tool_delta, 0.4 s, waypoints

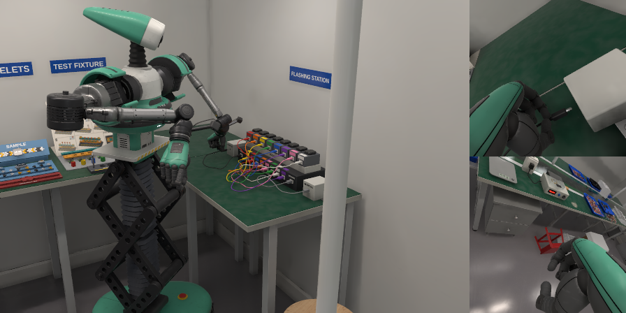R -155 512 1217, 0 100 0, -12 0 -99, 8, tips 17 30 106, 18 64 108, 6 43 74, -10 40 66, -21 39 60. L -72 732 2225, 13 99 7, 53 -1 -85, 0, tips 15 -41 107, 19 -55 109, 7 -45 63, -10 -43 56, -22 -42 51. Base. Camera 763, 0 32 95, 100 0 0

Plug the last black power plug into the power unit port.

R500500500500500500501t500500500i500500500m500500499r500500500l500500500 L503500501501500501500t507476482i506523481r500500500l500500500 B500500500
